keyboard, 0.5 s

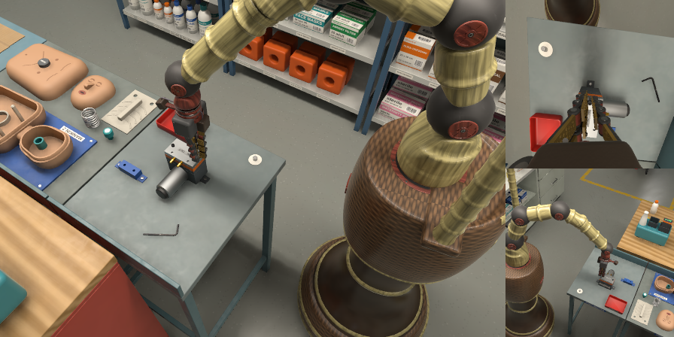R -162 901 699, -1 100 0, -40 0 -92, 8. Base. Camera 1017, 0 81 58, 100 1 0

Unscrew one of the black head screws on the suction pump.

> a1 r1 s1 e12 z8
